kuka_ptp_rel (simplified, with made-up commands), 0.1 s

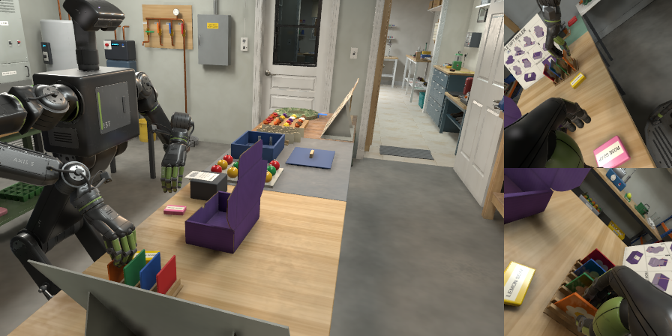R joints 44 95 -79 137 25 -46 69, 330 -350 82, 0 -6 -100, 100 3 0, 14, tips 15 32 124, 21 61 125, 4 61 126, -13 61 122, -28 64 109. L joints 13 29 -34 142 53 -92 -14, 255 56 107, 0 0 -100, -19 98 0, 68, tips 15 -5 125, 21 -88 126, 4 -88 125, -12 -89 121, -27 -89 109. Torso joints 446. Base. Camera 853 -1035 617, -26 90 -34, 96 28 3

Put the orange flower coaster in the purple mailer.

R: GRIP(5.6)
R: SET_thumb({thumb_x 0.0, thumb_y 1.0, thumb_z 0.0})
R: SET_middle({middle_x 0.0, middle_y -1.4, middle_z 0.0})
R: SET_ring({ring_x 0.0, ring_y -1.5, ring_z -0.1})
L: GRIP(68.3)
